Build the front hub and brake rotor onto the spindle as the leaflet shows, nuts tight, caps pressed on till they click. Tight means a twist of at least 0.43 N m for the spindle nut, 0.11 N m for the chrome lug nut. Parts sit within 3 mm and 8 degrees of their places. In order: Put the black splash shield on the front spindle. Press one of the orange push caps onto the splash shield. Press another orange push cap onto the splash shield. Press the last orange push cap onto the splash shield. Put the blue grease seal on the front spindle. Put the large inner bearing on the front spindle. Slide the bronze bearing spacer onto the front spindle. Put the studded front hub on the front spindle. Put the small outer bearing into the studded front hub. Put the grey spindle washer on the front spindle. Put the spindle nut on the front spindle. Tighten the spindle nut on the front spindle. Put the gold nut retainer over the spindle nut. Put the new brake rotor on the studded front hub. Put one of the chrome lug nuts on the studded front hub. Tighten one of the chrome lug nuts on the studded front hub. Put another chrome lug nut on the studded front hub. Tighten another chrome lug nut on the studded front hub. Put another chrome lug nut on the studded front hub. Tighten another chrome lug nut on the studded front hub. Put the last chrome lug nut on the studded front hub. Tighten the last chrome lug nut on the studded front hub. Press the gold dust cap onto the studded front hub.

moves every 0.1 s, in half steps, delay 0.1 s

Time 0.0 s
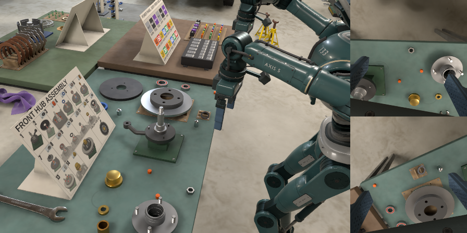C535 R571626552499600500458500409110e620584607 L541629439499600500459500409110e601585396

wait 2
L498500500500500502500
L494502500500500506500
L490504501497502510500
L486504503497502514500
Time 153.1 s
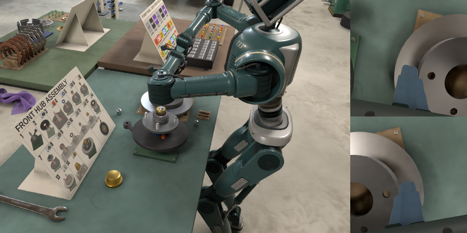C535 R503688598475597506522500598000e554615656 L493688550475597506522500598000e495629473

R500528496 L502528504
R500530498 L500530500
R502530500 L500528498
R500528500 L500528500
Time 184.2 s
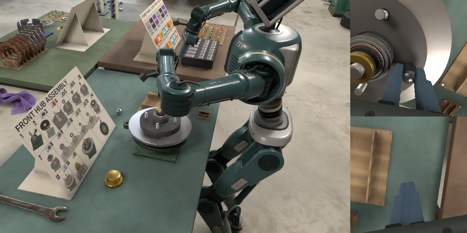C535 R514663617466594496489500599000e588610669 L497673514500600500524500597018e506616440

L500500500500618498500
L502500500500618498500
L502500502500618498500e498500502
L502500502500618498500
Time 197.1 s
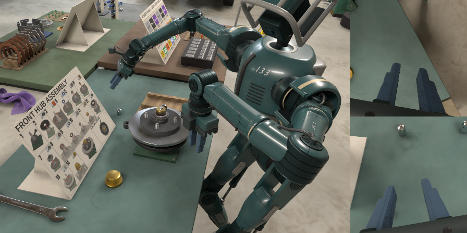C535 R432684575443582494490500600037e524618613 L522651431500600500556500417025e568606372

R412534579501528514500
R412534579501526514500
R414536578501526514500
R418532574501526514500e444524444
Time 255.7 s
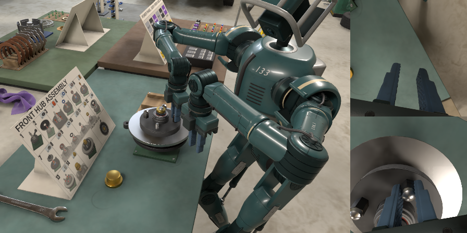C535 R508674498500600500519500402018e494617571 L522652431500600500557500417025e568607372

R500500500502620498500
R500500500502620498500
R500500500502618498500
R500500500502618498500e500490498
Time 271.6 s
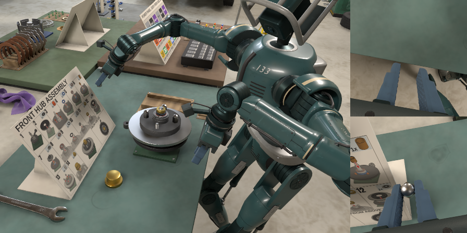C535 R434662536443582508515500599018e505618594 L521644411467594504513500599025e597608364

R592498425500496500500e484496475
R594498425e480492470
R592498427500496498500
R592500425
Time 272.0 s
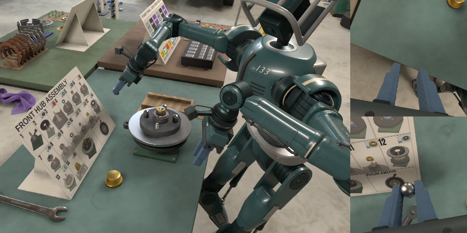C535 R451661522443582507512500599018e502617590 L520644410466594501504500600025e596608364

R594500425500496498500
R592498427
R592496427498496500500
R592496427498496500500e475476410
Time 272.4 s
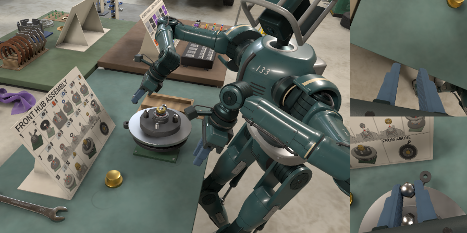C535 R470661507443582506510500600018e496616578 L520644410466594501504500600025e596608364

R592498427500496498500e479448404
R583500432500496498500e492432399
R573504443e499446412
R547516466500498498500e501482440
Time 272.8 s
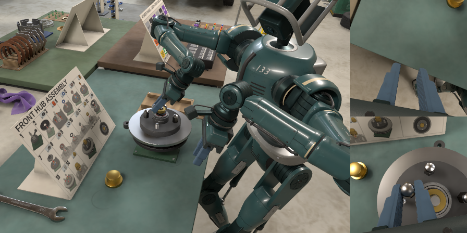C535 R489660491443582504507500600018e492607557 L520644410466594501504500600025e596608364

R525526482e499504466
R508522495
hold
hold
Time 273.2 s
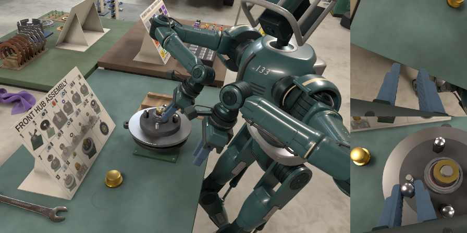C535 R496664486443582503506500600018e492606548 L520644410466594501505500600025e596608364

hold
R486502501
R474504502
R470506502
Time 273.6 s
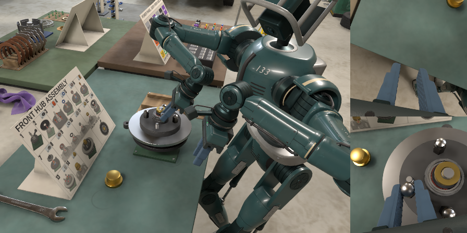C535 R494665486443582503506500600018e492606549 L520644410466594501505500600025e596608364

R474506502
R484506501500500502500
R494506500
R500508500
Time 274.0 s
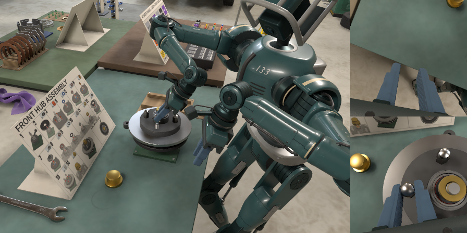C535 R490666486443582503506500600018e492607552 L520644410466594501505500600025e596608364

R502512500
R502514500
R500512500
R500508500
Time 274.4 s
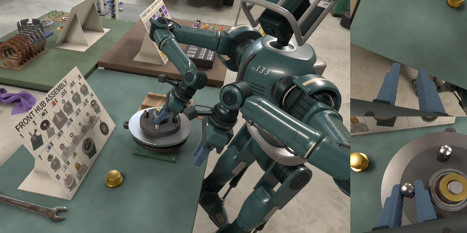C535 R490669486443582503506500600018e491609551 L520644410466594501504500600025e596608364

hold
R500500500
hold
R500500500
R500508500
R500516500
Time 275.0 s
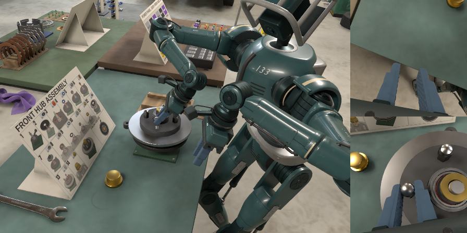C535 R490670486443582503506500600018e491609551 L520644410466594501504500600025e596608364

R500514500
hold
hold
hold
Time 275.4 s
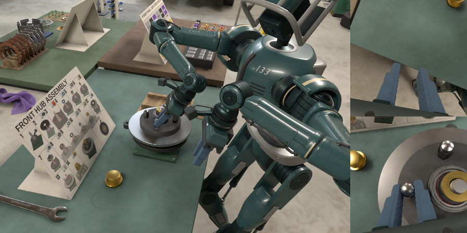C535 R490672486443582503506500600018e491610551 L520644410466594501505500600025e596608364

R500500500500500500510
R500500500500500500507
hold
hold
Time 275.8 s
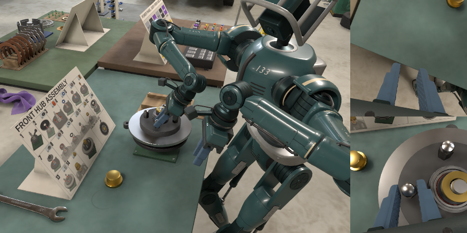C535 R490672486443582503506500600025e491610551 L520644410466594501505500600025e596608364

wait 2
R500478500
R498458498500496498500
R496456494500476496500
R495470490500452494500
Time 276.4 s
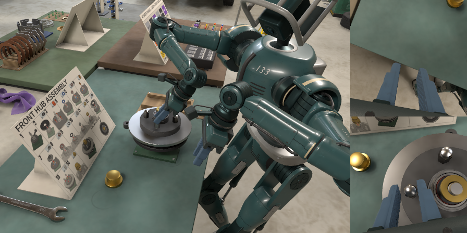C535 R490665486444583499499500600025e492607554 L520644410466594501505500600025e596608364

R499482488501428490500e512486575
R503490486503410486500
R505492488505402488500
R507494490507402489500
